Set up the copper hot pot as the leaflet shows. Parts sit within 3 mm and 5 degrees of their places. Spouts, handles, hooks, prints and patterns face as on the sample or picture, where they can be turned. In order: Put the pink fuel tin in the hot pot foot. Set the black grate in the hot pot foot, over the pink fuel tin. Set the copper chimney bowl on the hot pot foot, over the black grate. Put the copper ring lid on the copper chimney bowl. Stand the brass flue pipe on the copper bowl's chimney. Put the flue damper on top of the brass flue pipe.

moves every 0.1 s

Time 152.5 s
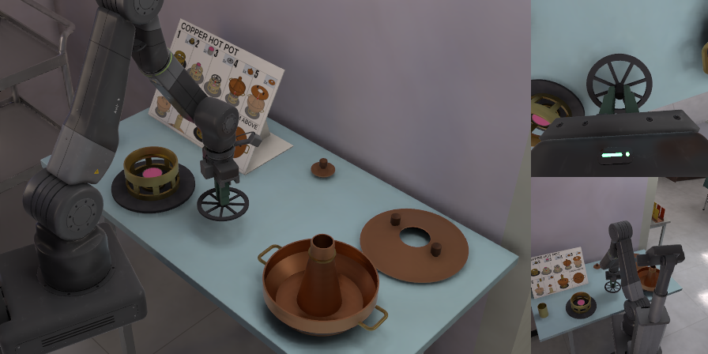C538 R472796603501600499542499409015e434655584

R461485533501501501500
R460488533501502501500
R459490534
R459493534500501501500
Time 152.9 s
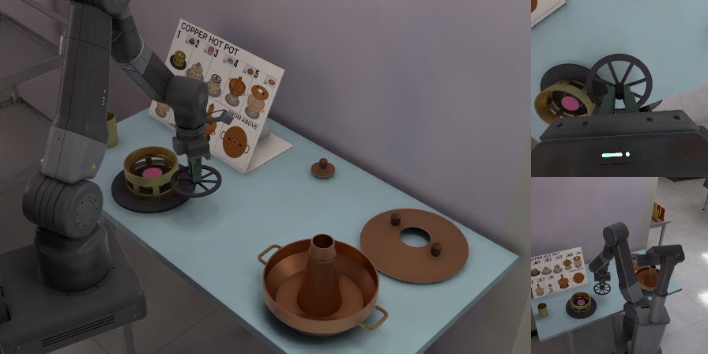C538 R455790618501600500540499408015e420652586

R459496535500501501500
R460499535501502500500
R460502534
R462505533
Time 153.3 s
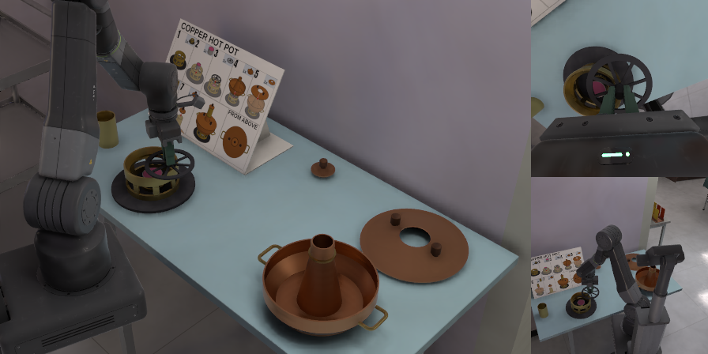C538 R437790634501600500538499408015e410653592

R465507530
R474506522
R484505513
R494502505
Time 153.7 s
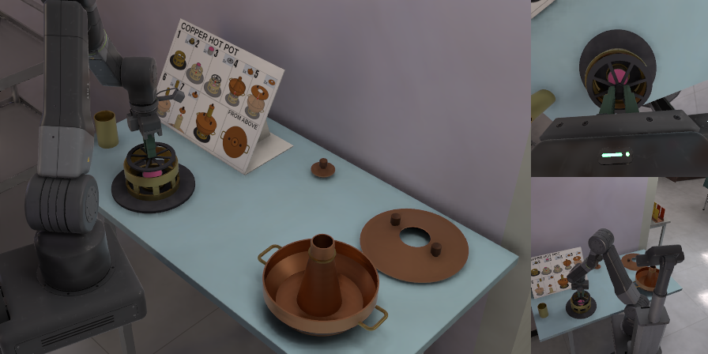C538 R426793644501600500538500408015e404656598

hold
hold
R500500499
hold
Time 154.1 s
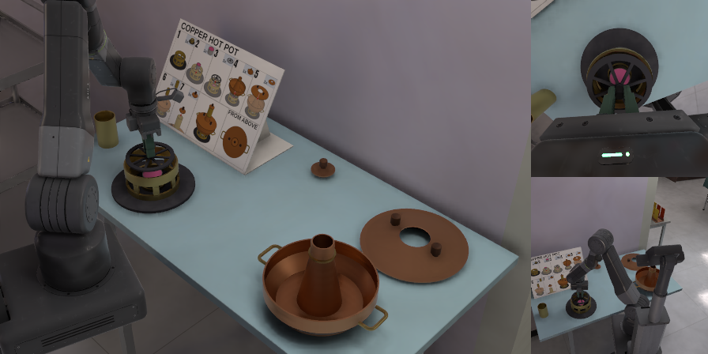C538 R426793644500600500538500408015e404656599

R500505499500501501500
R501510499
R501514499
R500515499
